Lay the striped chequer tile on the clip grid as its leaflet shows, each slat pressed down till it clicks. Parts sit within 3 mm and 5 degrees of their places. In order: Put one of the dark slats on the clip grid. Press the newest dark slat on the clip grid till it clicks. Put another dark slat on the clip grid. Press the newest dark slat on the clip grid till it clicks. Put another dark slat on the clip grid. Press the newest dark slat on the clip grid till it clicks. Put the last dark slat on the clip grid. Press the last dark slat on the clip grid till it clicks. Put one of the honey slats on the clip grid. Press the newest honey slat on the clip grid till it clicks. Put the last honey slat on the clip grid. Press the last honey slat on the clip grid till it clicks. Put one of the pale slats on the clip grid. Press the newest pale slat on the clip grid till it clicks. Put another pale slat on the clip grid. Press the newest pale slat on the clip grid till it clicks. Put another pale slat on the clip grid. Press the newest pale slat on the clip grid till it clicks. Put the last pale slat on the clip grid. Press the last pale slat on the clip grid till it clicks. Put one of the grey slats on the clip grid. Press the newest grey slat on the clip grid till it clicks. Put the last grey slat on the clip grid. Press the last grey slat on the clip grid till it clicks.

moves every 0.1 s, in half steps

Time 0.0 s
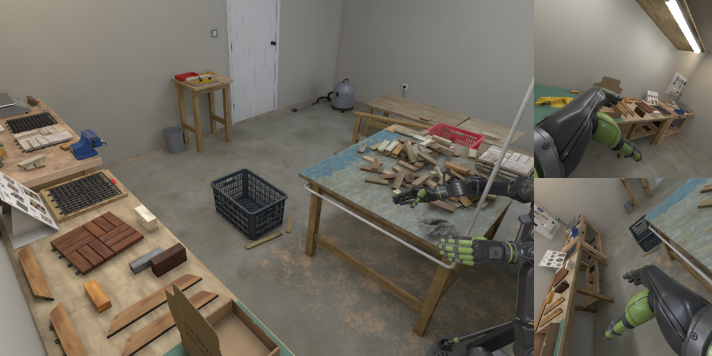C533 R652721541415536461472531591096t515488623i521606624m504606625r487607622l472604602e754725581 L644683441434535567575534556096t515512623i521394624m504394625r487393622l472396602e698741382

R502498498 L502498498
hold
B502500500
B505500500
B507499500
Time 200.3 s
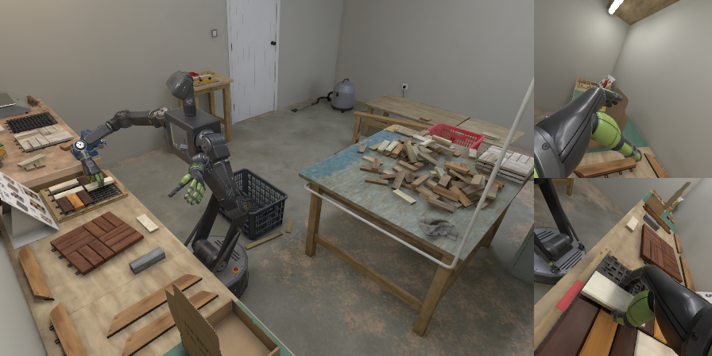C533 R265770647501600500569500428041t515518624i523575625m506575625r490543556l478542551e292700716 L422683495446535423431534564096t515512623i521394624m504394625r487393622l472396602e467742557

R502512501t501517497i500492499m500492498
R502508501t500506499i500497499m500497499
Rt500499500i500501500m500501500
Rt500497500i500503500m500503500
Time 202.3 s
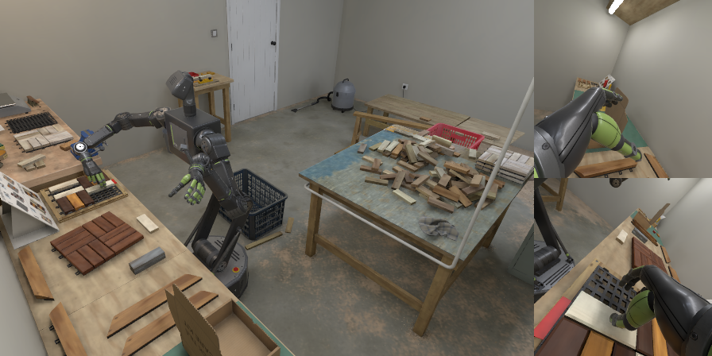C533 R270769641512598488568483429055t515511624i524582625m506582626r490540566l479539560e292703715 L422683495446535423431534564096t515512623i521394624m504394625r487393622l472396602e467742557

R502500501
R501510503
R501522503
R502522501
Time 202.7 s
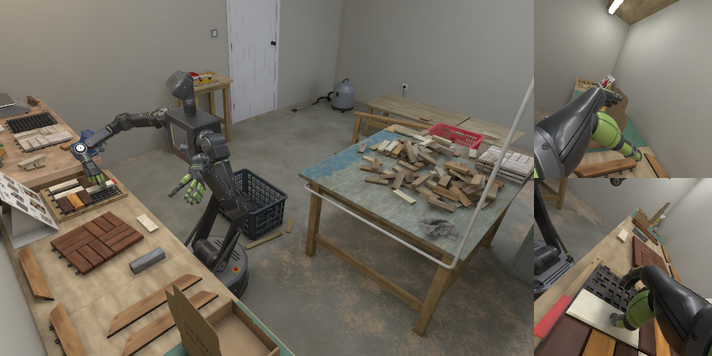C533 R270770641512598487568483429055t515512624i524582625m506582626r490540566l479539560e292704714 L422683495446535423431534564096t515512623i521394624m504394625r487393622l472396602e467742557

R504522502
R504524502
R504526502
R504528502
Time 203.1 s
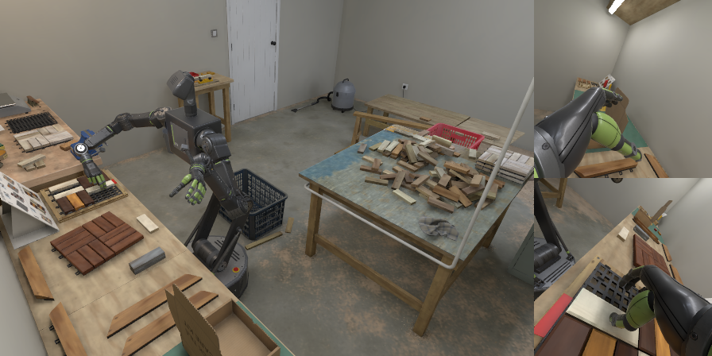C533 R270771641510599488568485428055t516512624i524582625m506582626r490540566l479539560e292704714 L423683495446535423431534564096t515512623i521394624m504394625r487393622l472396602e467742557

R504530502
hold
Rt498499501
hold
R505530504t497499501
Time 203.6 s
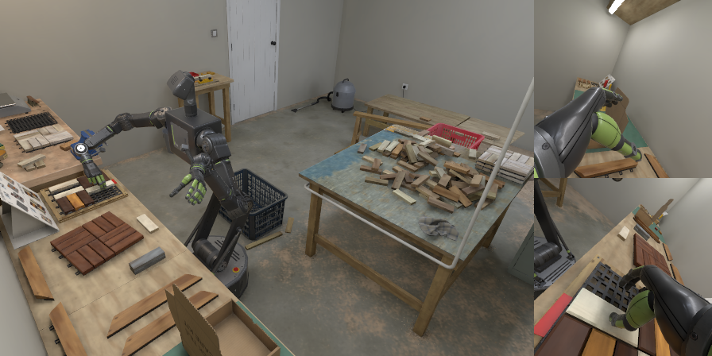C533 R270771641510599489568485428055t516512624i524582625m506582626r490540566l479539560e292704714 L423683495446535423431534564096t515512623i521394624m504394625r487393622l472396602e467742557

hold
Rt497499501
R504524502t497496501i500502500m500503500
R505488498499498497500t497495501
R509452489500498500500
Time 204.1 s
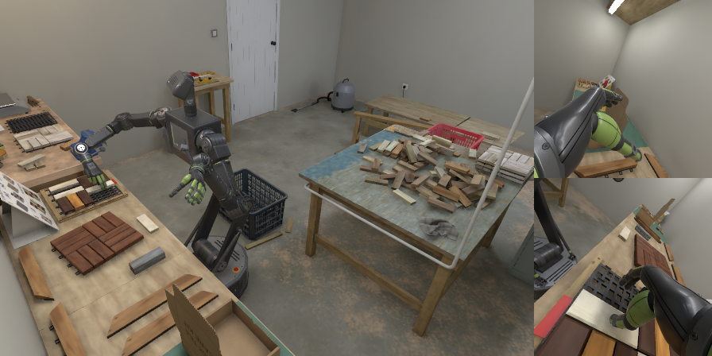C533 R270769641509599490569487428060t513509625i524584625m506584625r490540566l479539560e292704714 L422683495446535423431534564096t515512623i521394624m504394625r487393622l472396602e467742557

R524440460495490502500t500497500
R547458433489480504500t501500500
R566482411486468507500t502501500e486510452
R573496401484460511500e485514436
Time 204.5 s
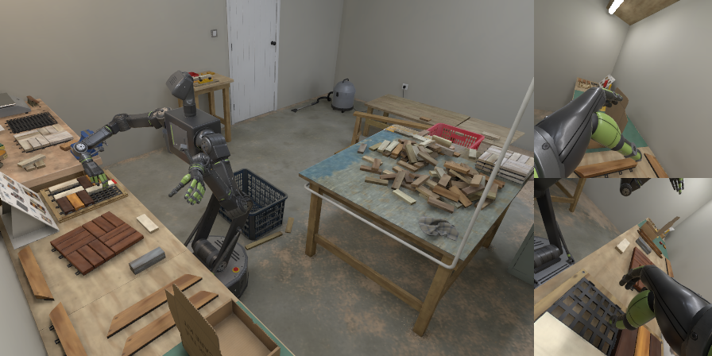C533 R281762625507598484581485443061t515508625i524584625m506585625r490540566l479539560e290703710 L422683495446535423431534564096t515512623i521394624m504394625r487393622l472396602e467742557

R575504400484454512500e488522424
R578504403482450512500e491522417
R582504409484446512500e495522408
R587504414485444515500e499516403
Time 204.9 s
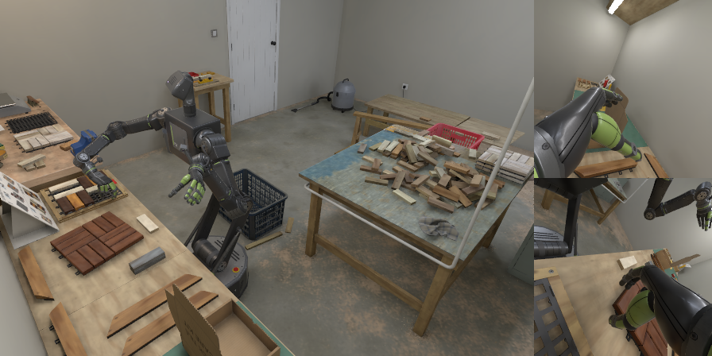C533 R298763604506597475597488480061t515508625i524584625m506585625r490540566l479539560e288708692 L422683495446535423431534564096t515512623i521394624m504394625r487393622l472396602e467742557

R592504416487442514500e506512393
R596504422491440511500e515510388
R602504429491442509500e522508387
R604504434494444508500e531504387
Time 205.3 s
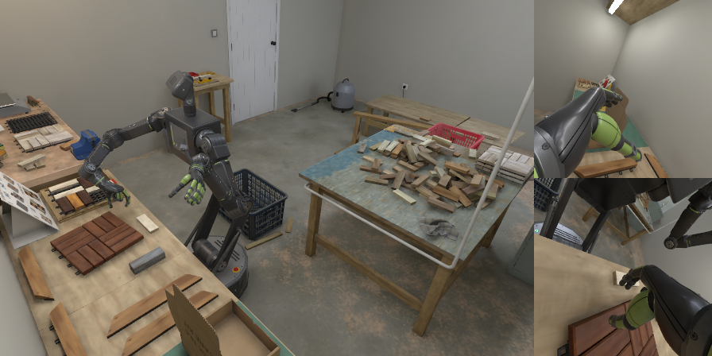C533 R319765587511595471597496524061t515508625i524584625m506585625r490540566l479539560e291710668 L422683495446535423431534564096t515512623i521394624m504394625r487393622l472396602e467742557

R607504441497446507500e541504387
R611504447498448504500e552504394
R615504453499454502500e559504397
R612506456499460502500e566504407
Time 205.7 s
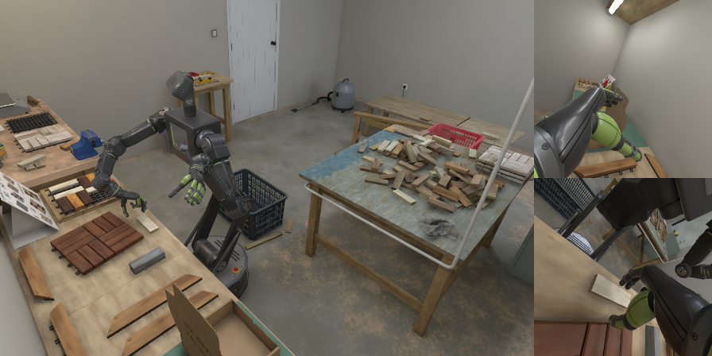C533 R344766575518595476582499558061t515508625i524584625m506585625r490540566l479539560e301711645 L422683495446535423431534564096t515512623i521394624m504394625r487393622l472396602e467742557

R600512463497468501500e564504419
R585522472498476499500
R552530486500488500500
R521530498500496500500
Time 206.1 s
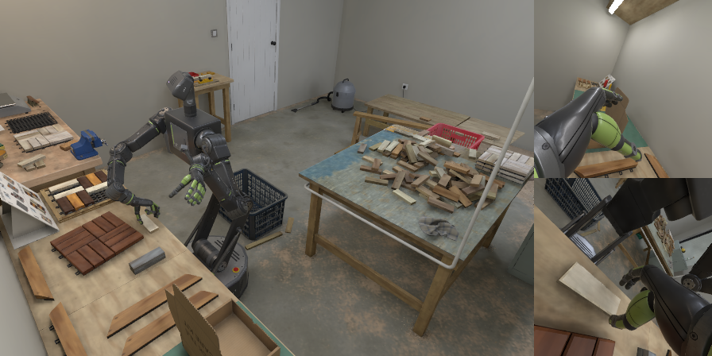C533 R359771570521595479572500569061t515508625i524584625m506585625r490540566l479539560e314713631 L422683495446535423431534564096t515512623i521394624m504394625r487393622l472396602e467742557

R503520503
R499506502
hold
hold
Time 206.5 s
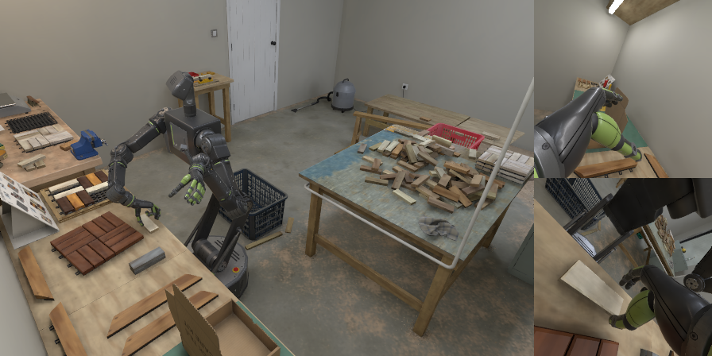C533 R359773570521595478572500569061t515508625i524584625m506585625r490540566l479539560e315714631 L422683495446535423431534564096t515512623i521394624m504394625r487393622l472396602e467741557

hold
hold
R498496504
R498496505
hold
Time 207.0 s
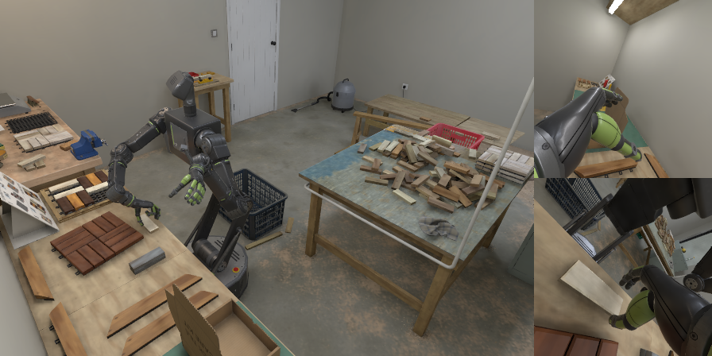C533 R359773570521595478572500569061t515508625i524584625m506585625r490540566l479539560e314714631 L422683495446535423431534564096t515512623i521394624m504394625r487393622l472396602e467742557

hold
hold
R492510512
R482520521t500502500i500499500m500498500
R474526528498498499500t500505500i500496500m500496500l500500499
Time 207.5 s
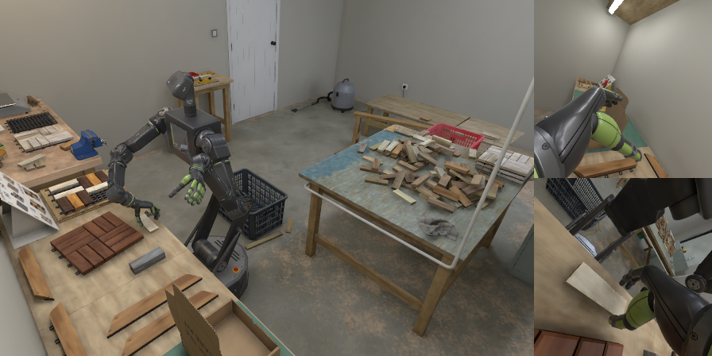C533 R357775572521595478572500569060t515509625i524584625m506584625r490540566l479539560e313715633 L422683495446535423431534564096t515512623i521394624m504394625r487393622l472396602e467742557

R474528528t500502500l500499500
R482526521t500503500l500500501
R492520512t500508499i500495500m500495499r500500499l500500499
R498510505t500501500i500500499m500499500r500500501l500501500
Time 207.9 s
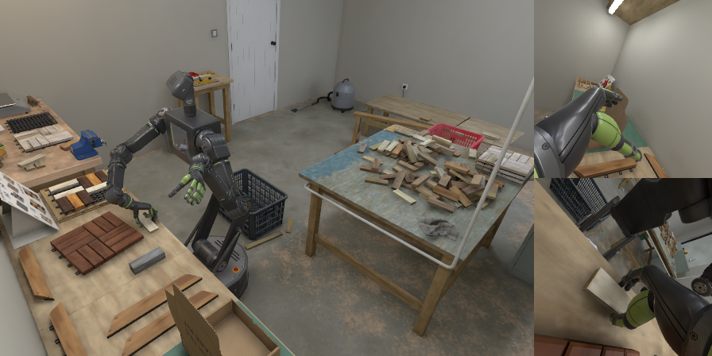C533 R353781576522595478572500570050t515514625i524579626m506580625r490540566l479539560e311718637 L422683495446535423431534564096t515512623i521394624m504394625r487393622l472396602e467742557

Rt500499500i500501500m500501500
Rr500500501
Rt500505500i500495501m500495500
Ri500495500m500495500
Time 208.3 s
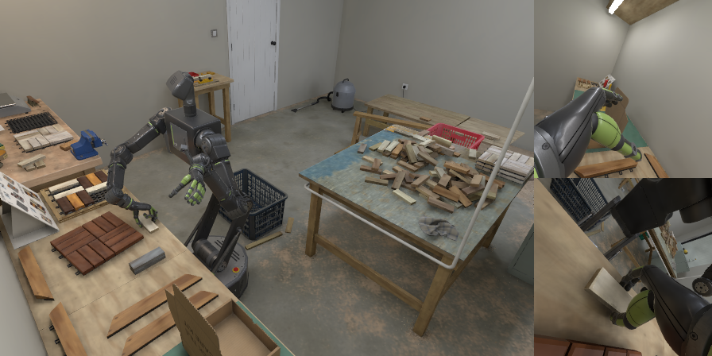C533 R353781576522595478571500570049t515515625i524579626m506579625r490540567l479539560e311718637 L422683495446535423431534564096t515512623i521394624m504394625r487393622l472396602e467742557

Ri500495500m500495500
Rt500508499i500496499m500497499r500500499
Rt502524494i499489498m500489497r500500497l500500498
Rt504538487i498481496m499482494
Rt504538486i498481495m499481493r500500497l501500497
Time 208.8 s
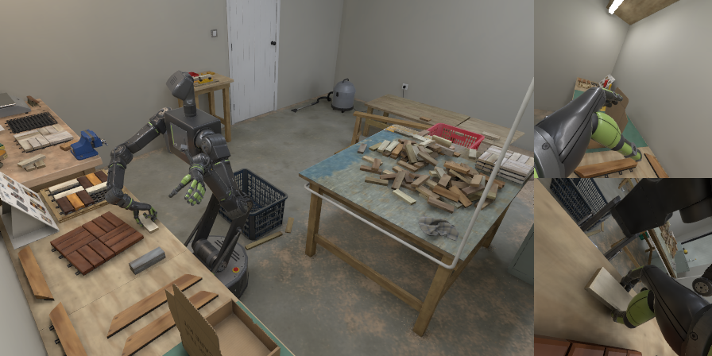C533 R353781576522595478572500570041t515520624i524576625m506576625r490540564l478540558e311718637 L422683495446535423431534564096t515512623i521394624m504394625r487393622l472396602e467742557

Rt503534489i498482496m499482494r500500497
Rt502530491i499483496m500484495r500500497l501501498
Rt501523494i499488498m500488497r500500497l501500498
Rt500515497i500492499m500493498r500500497l500500498
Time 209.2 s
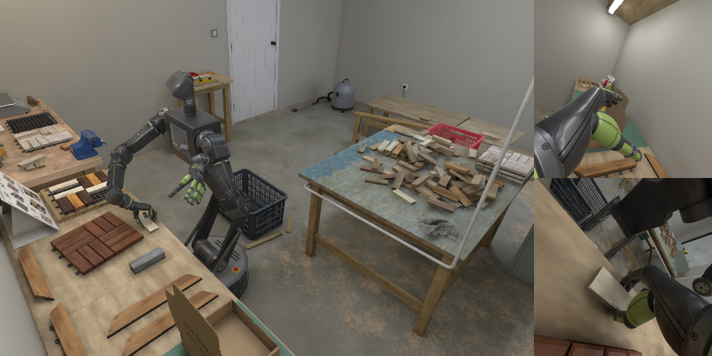C533 R353781576522595478572500570041t515519624i524576625m506576625r490540561l479540555e311718637 L422683495446535423431534564096t515512623i521394624m504394625r487393622l472396602e467742557

R501496503t500511498i499494499m500494499l500500498
R499476502t500510498r500501497l500500498
R493456506500502500500t500511498l500501498
R466444518500514500500t501517497i500492499m500492498e460472530
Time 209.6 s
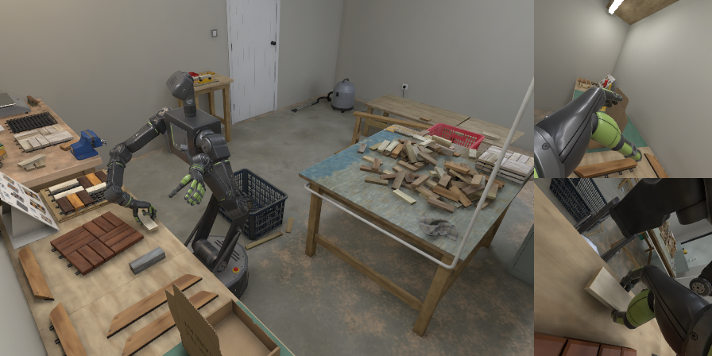C533 R352777576522595478572500570042t515518624i523576625m506576625r491541557l479540552e310717638 L422683495446535423431534564096t515512623i521394624m504394625r487393622l472396602e467742557

R434448534500530500500t502524494i499488498m500488496r499501499l500501499e439472563
R406464548498548499500t502528492i499486497m500486495l500501499e430482594
R394482556498560499500t502528493m499487496r499501499e434490615
R392490561500568500500t502527493r500502499
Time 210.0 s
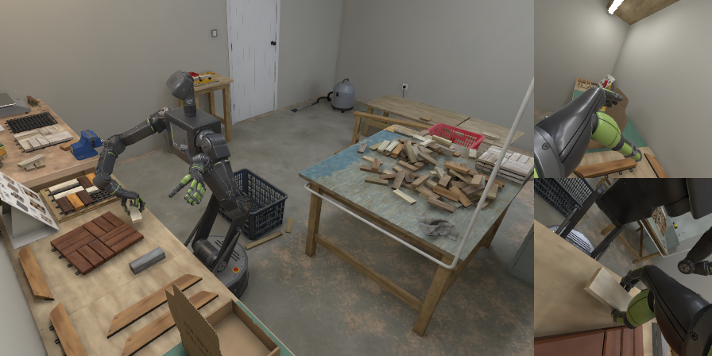C533 R334770584513595471591501543041t515519624i524575625m507575625r490542556l478542551e295712657 L422683495446535423431534564096t515512623i521394624m504394625r487393622l472396602e467742557

R396490566500572500500
R404490569500574500500t502525494i499488498m500488497
R407490572498574499500
R410490578498574499500t501523494i499489498m500489497e493474633
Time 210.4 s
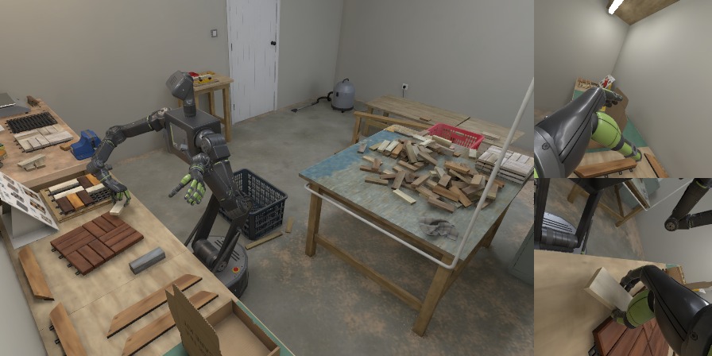C533 R311768598496595469599500489041t515519624i524575625m506575625r490543556l478542551e289710687 L422683495446535423431534564096t515512623i521394624m504394625r487393622l472396602e467742557

R412492585500574500500t501522495e504466629
R415490589500570500500i499490498m499490497e515466623
R418490591498562499500e525468612
R426494588500550500500e527468593
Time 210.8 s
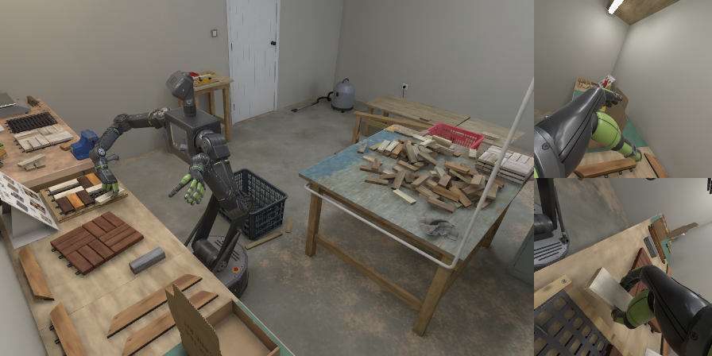C533 R292767617482595475580500440041t515519624i524575625m506575625r490543556l478542551e292703714 L422683495446535423431534564096t515512623i521394624m504394625r487393622l472396602e467742557

R437498577500536500500e526474570
R459510552500518500500e517488540
R477518527e507498514
R491516511e501500503
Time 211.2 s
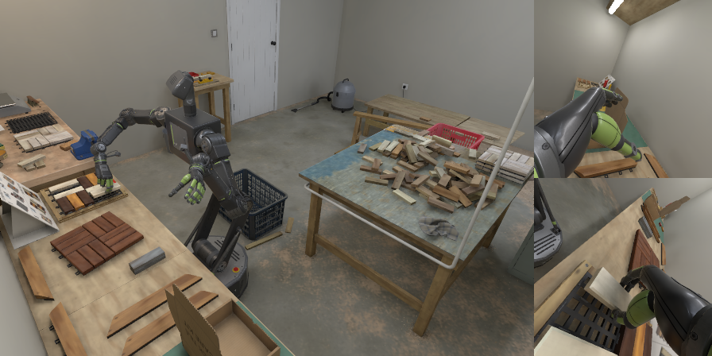C533 R282769629478595478569500428041t515519624i524575625m506575625r490543556l478542551e295700723 L422683495446535423431534564096t515512623i521394624m504394625r487393622l472396602e467742557

hold
hold
Rt502523495i499489498m500489497
hold
hold
